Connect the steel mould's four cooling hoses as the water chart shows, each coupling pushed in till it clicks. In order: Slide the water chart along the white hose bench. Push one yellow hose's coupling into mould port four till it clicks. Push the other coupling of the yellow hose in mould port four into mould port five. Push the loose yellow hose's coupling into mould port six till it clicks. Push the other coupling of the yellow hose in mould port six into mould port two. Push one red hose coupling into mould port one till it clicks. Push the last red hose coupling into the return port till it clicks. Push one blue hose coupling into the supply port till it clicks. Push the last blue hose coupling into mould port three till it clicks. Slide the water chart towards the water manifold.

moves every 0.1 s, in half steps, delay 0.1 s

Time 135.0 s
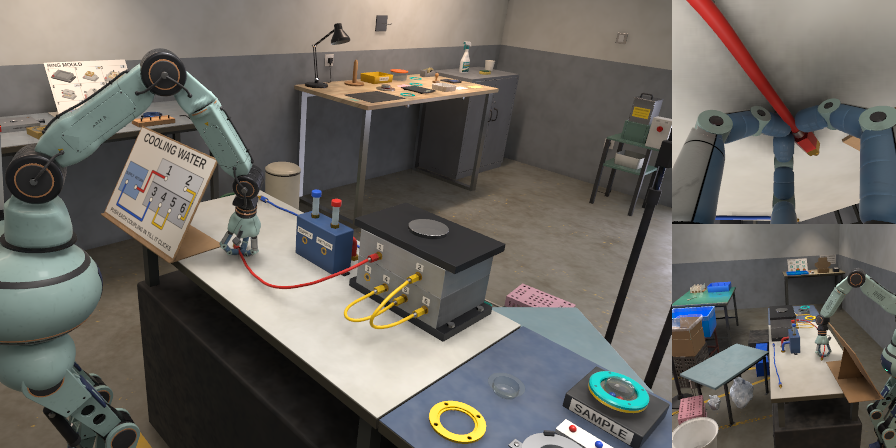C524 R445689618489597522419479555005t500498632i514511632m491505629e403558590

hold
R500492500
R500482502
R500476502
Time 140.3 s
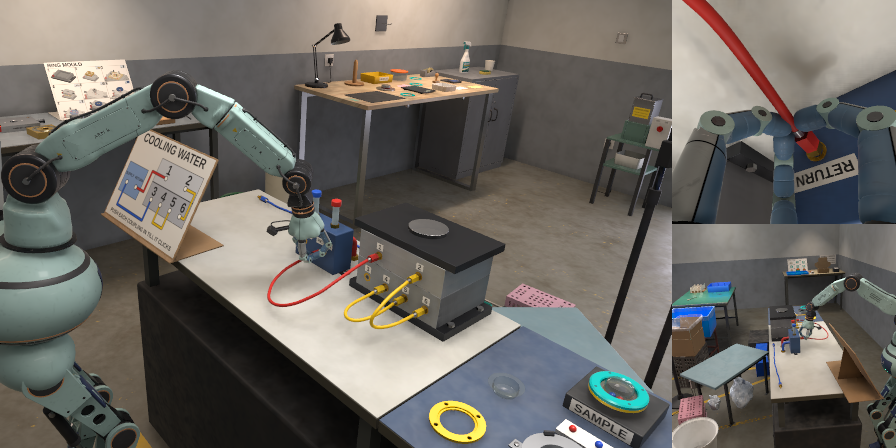C524 R497676592517598513531482594003t500498633i514509632m491504631e414569577

R518498519
R518498519
hold
R508500508
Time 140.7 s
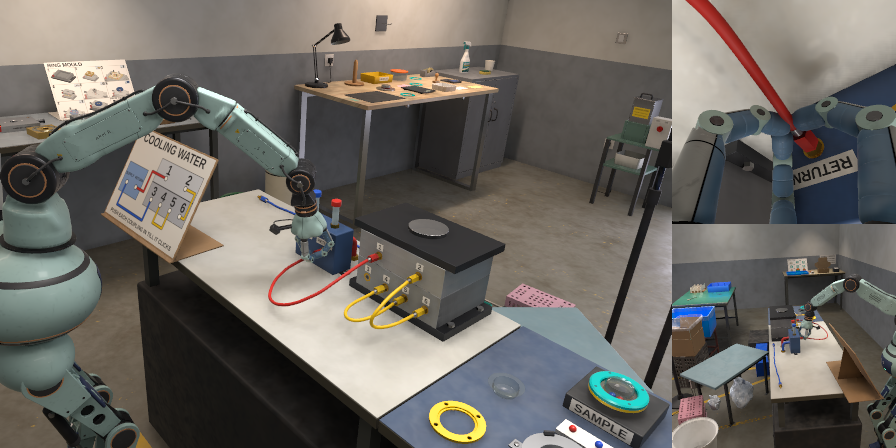C524 R498676593517598513530482594003t500497633i514508632m491503631e415570577

R501500502
R498500500
R497500497
R497500497
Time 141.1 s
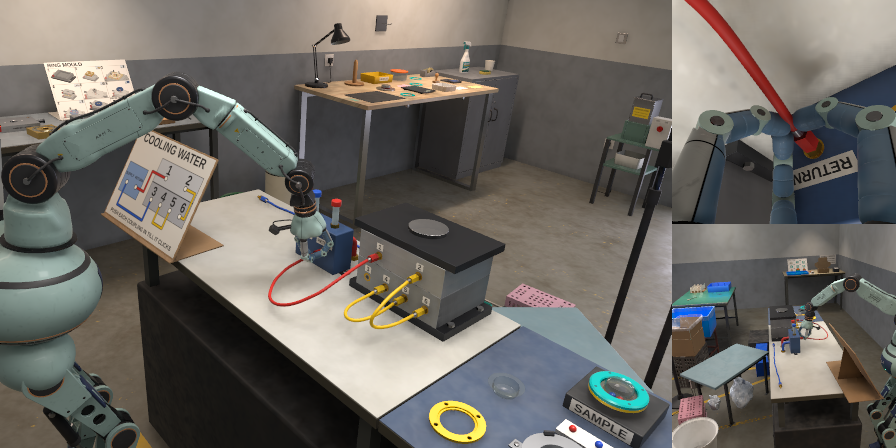C524 R497676592517598513530482594003t500498633i514509632m491504631e414568577

R498500500
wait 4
Rt500510488i481487484m514492485
Rt500492498i496496495m499501496
R496498499t500480500i507502500m488507501
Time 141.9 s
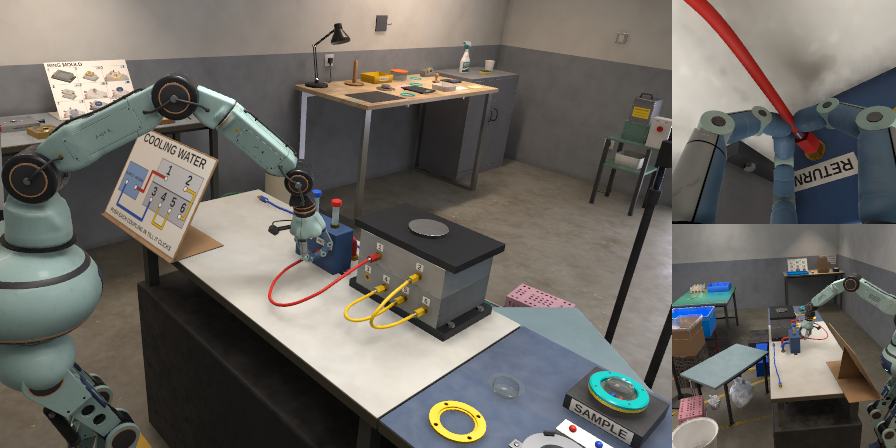C524 R497676592517598513530482594004t500497632i514508632m491504630e414568577

R493496494t500478502i509505501m486509503
R490492491t500477502i509505501m487508504
R488484489t500491500i504502501
R485474486t500499499m498501500
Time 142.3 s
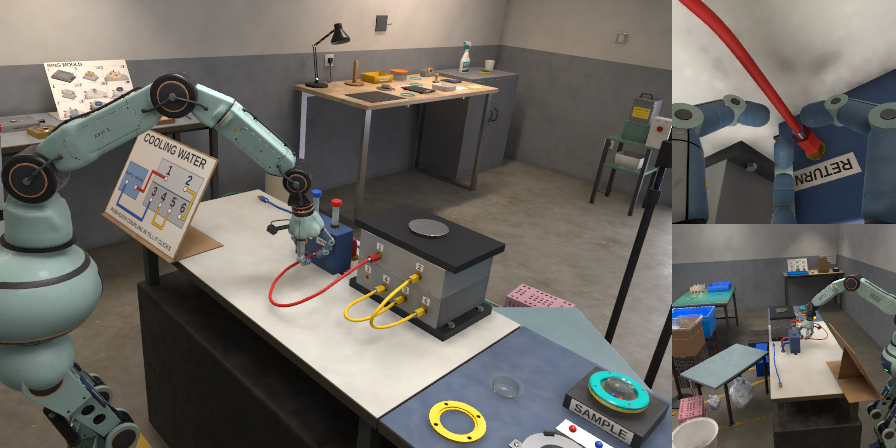C524 R495675591517598513530482594037t500472634i523513632m478512633e412566576

R480462482500498498500
R470454482501494496500
R453446496500482492500
R440444518501470488500
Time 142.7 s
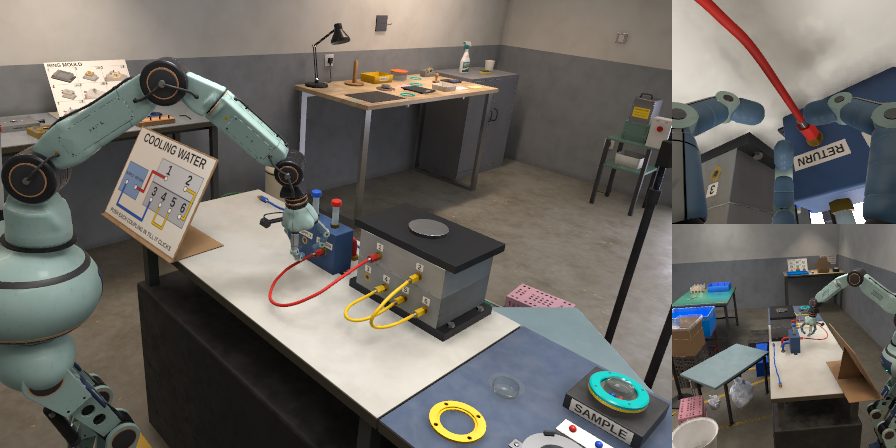C524 R490666588519597515526481595036t500474633i523513633m477513633e404555574

R440454551502466486500
R447470577503466486500
R459484597503466486500
R469492604505470487500
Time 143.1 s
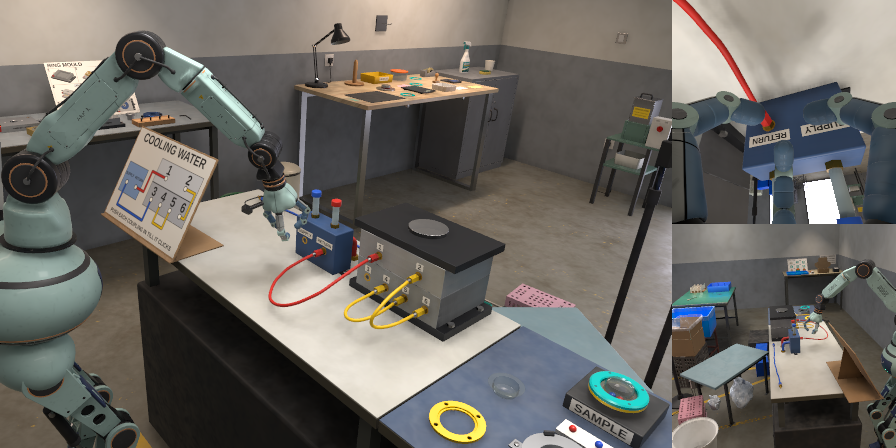C524 R477657604526594523496477597036t500474633i523513633m477513632e393545579

R475498607507472489500
R477500608506474491500
R477500608506474491500
R478500610507474489500
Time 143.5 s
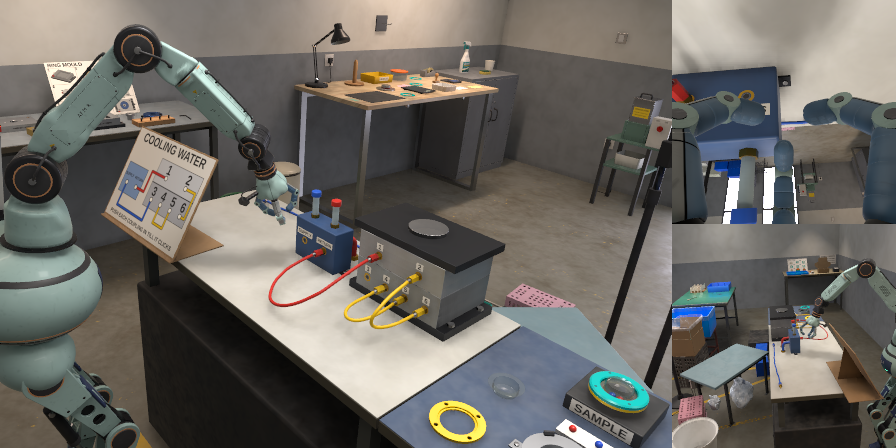C524 R472657625528591531477475594036t500474633i523513633m477513632e391545587

R478500610509474490500
R478502610509474490500
R479502608508474492500
R479500608510474492500
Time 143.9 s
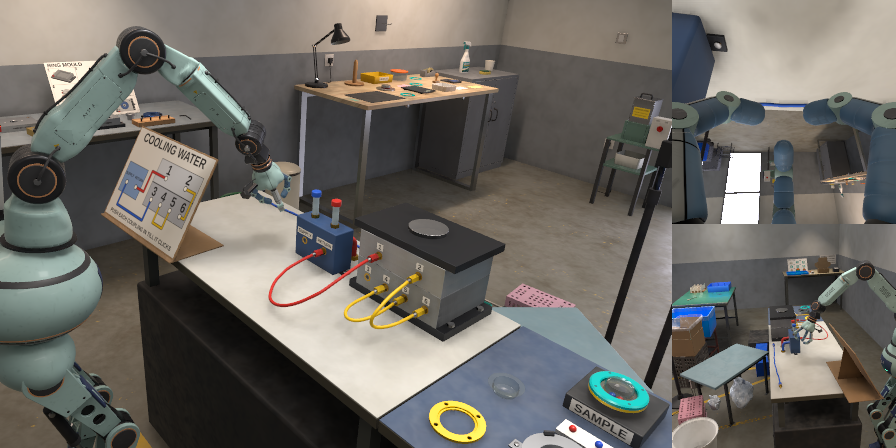C524 R467657649528587541457473586036t500474633i523513633m477513632e390548595

R478502610510474492500
R478502610510476492500
R479506608510478494500
R476510610510480494500
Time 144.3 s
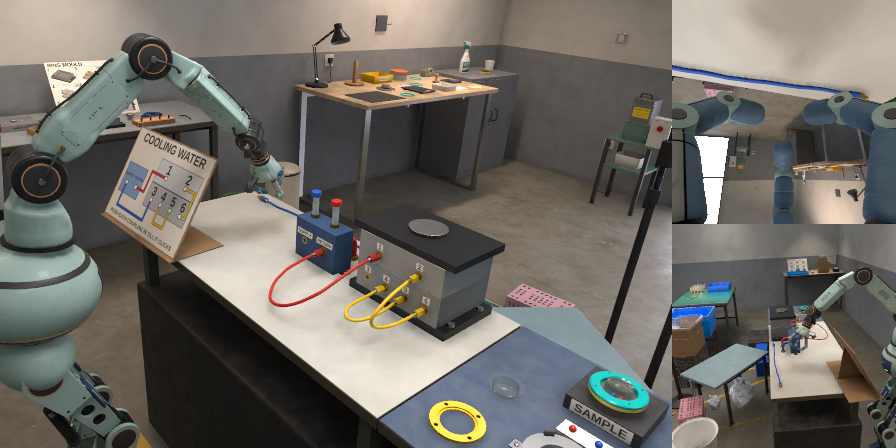C524 R462657674523582552440471574036t500474633i523513633m477513632e391554604

R470516608509482496500
R469522606509484496500
R467526605507488496500
R465530605505490497500
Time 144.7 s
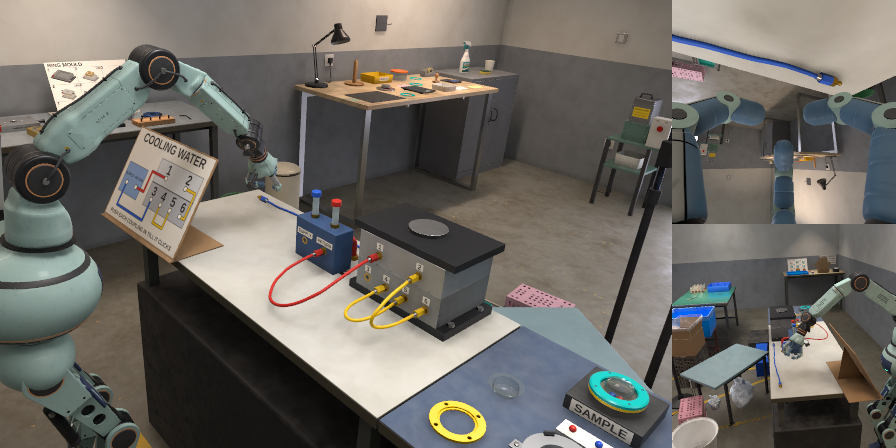C524 R455661698519579559430469564036t500474633i523513633m477513632e391563615

R462536602504494499500
R461538597504496499500
R466534586
R472530571502498500500
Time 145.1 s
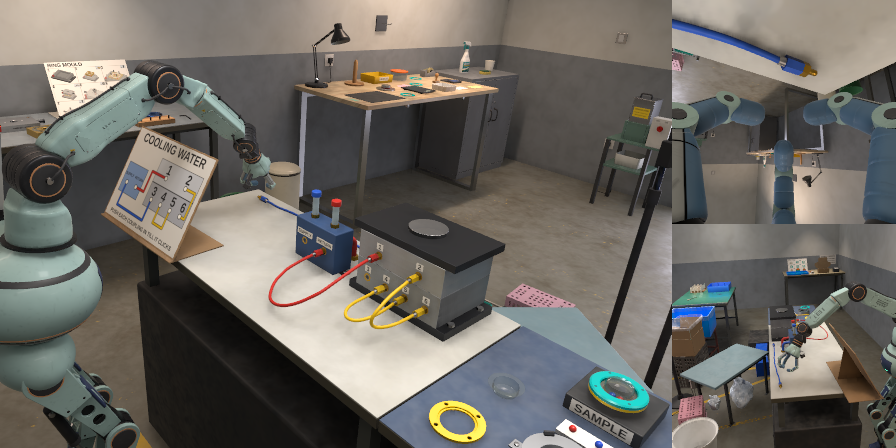C524 R446669722517577561426469560036t500474633i523513633m477513632e389575627

R478524552
R484516537
R493506519502500499500
R499502506
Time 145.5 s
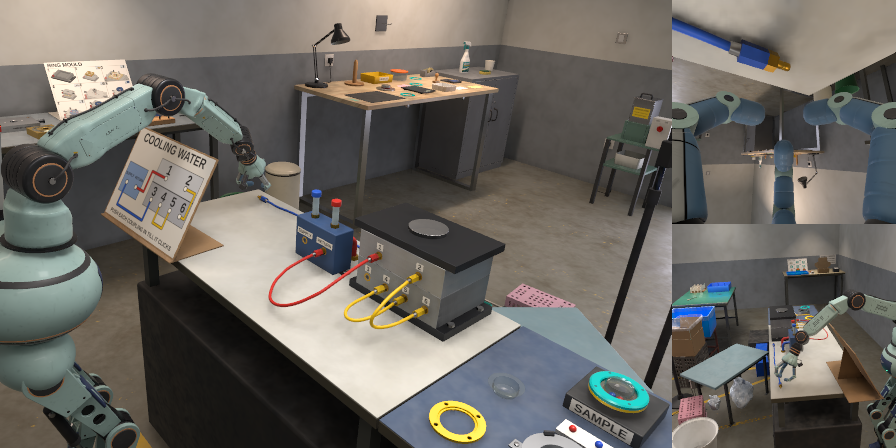C524 R442673730516577562426468559036t500474633i523513633m477513632e388581632

hold
hold
R510512511500496500500
R518526519500494500500
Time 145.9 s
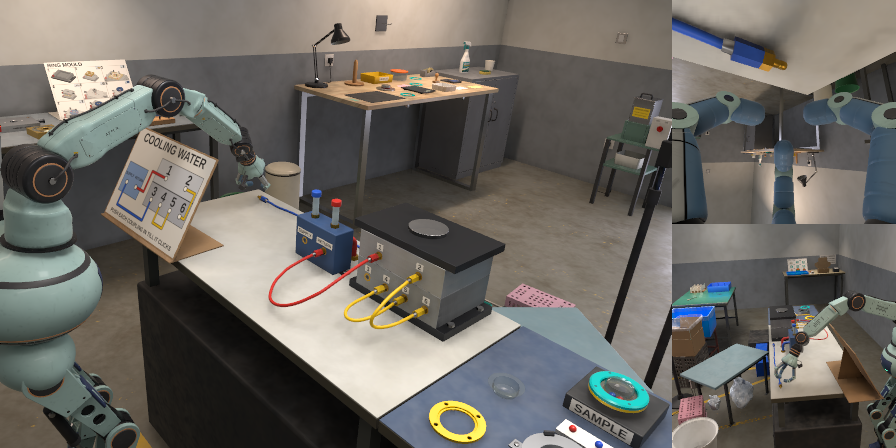C524 R443673731516576562425468558036t500474633i523513633m477513632e388583632

R519540521500492500500
R516544519500494500500
R510542509
R502532500500500500500
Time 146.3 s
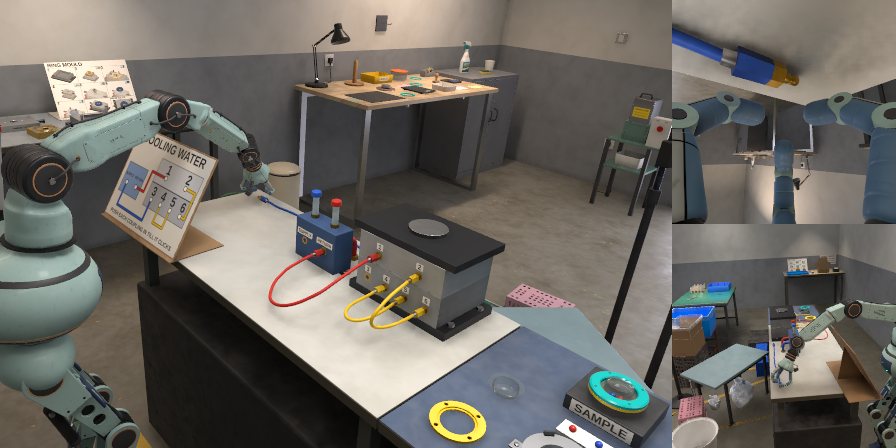C524 R446682735513577563423468555036t500474633i523513633m477513632e391595635

R490518489496500501500
R481508479491500502500
R473500468487500503500
R467498461484500504500
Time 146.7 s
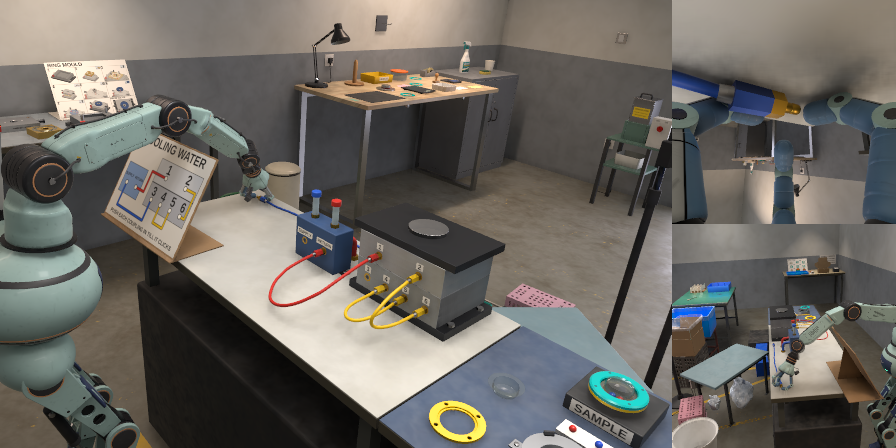C524 R443686730512581558423470557036t500474633i523513633m477513632e390592634

R466500456483500504500
R466502454481498503500
R466502454481498503500
R468500455483500504500
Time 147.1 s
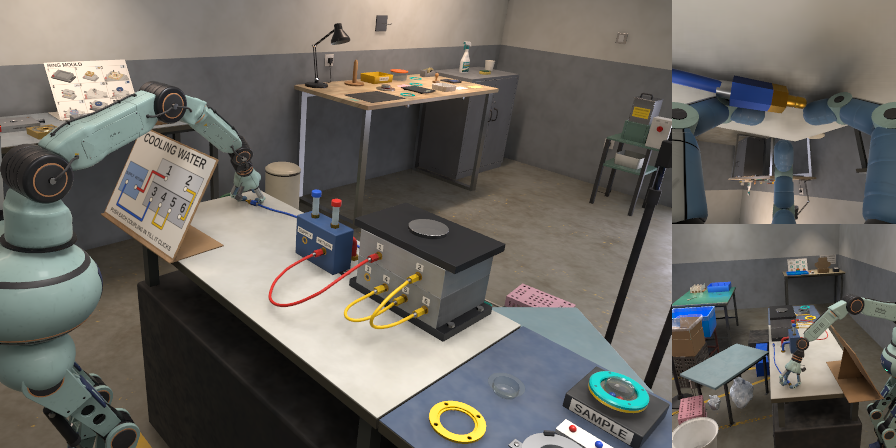C524 R436686721510587548423476560036t500474633i523513633m477513632e387583633

R471500453483500504500
R473502454483500504500
R477502461484500504500
R484498473489500503500
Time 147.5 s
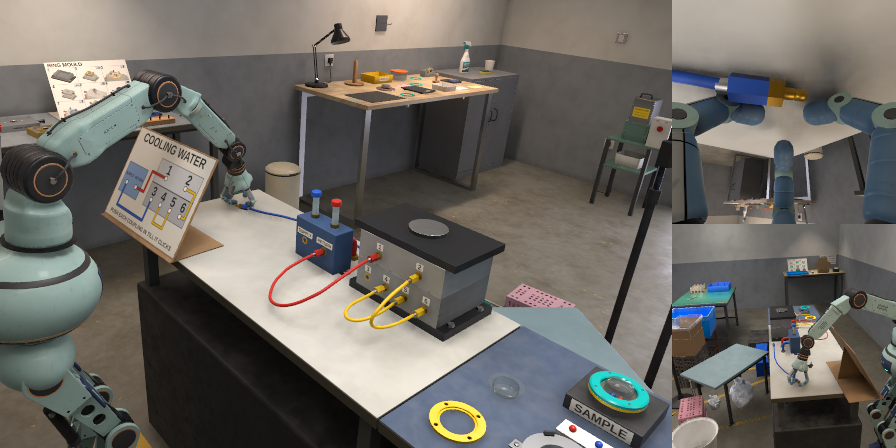C524 R429686710507593536424482563036t500474633i523513633m477513632e385576631

R492486490
R500472502496496501500
R505470503495484503500
R508476500497472505500
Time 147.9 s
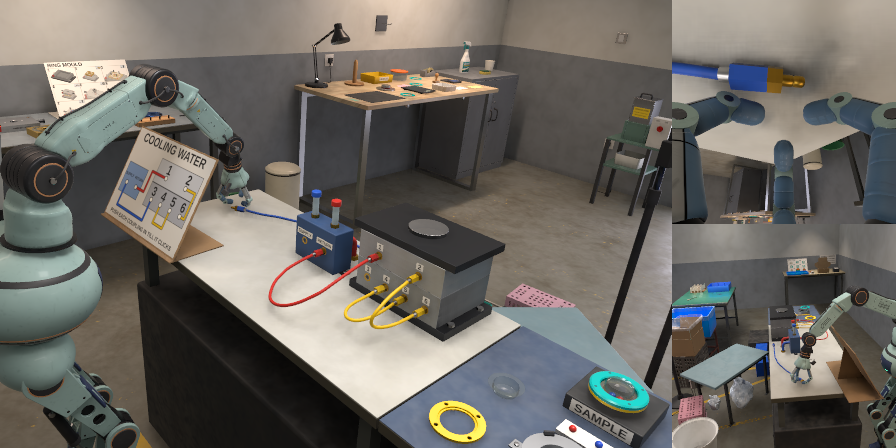C524 R428682709505594533423483561036t500474633i523513633m477513632e384574630

R510484494495462505500
R511486490492454506500
R509488490492448506500
R509488490492446506500
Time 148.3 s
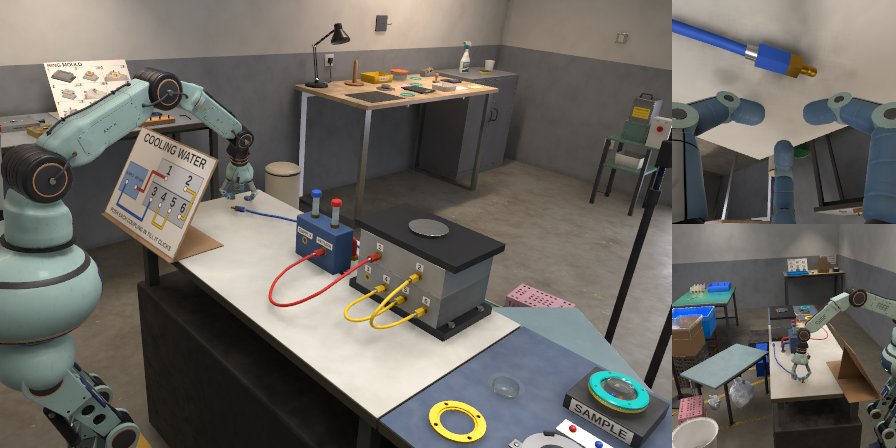C524 R430678707492596528408482535036t500474633i523513633m477513632e389579630

R510488492490446506500
R510490492491450504500
R508490492491456502500
R506490493493462502500
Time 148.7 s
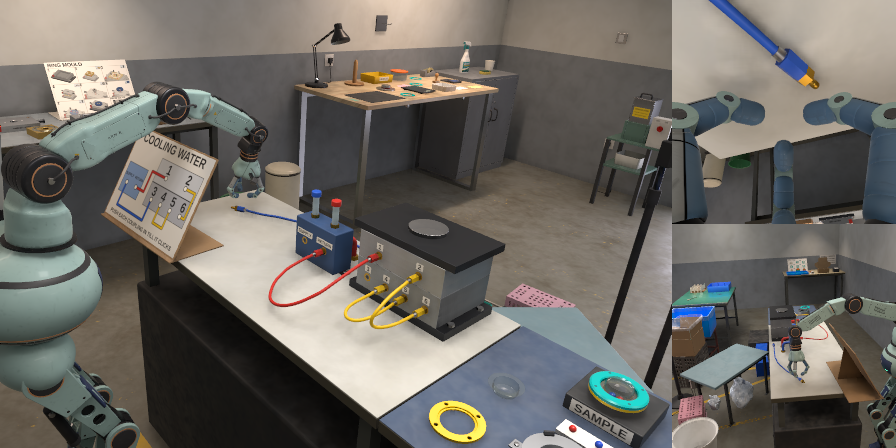C524 R432676705480597516402480499036t500474633i523513633m477513632e392589632

R503494495494472500500
R503498497496480501500
hold
R500500500500498500500
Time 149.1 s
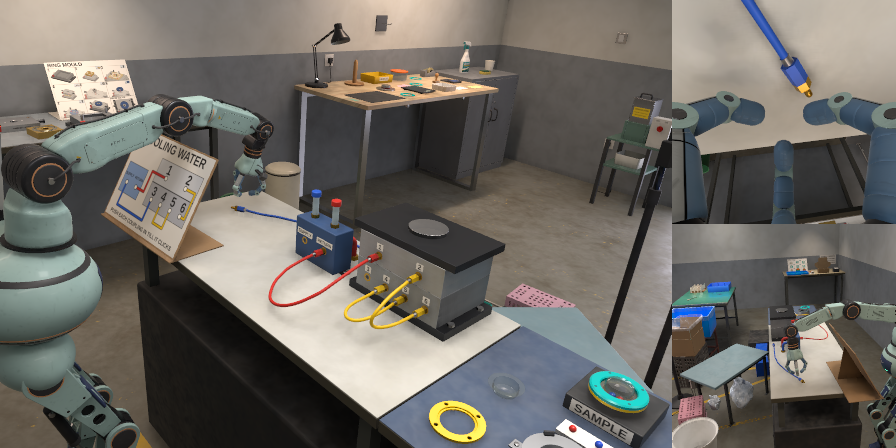C524 R432675703477597508404479480036t500474633i523513633m477513632e393596633

hold
hold
R506510491500498500500
R513522483
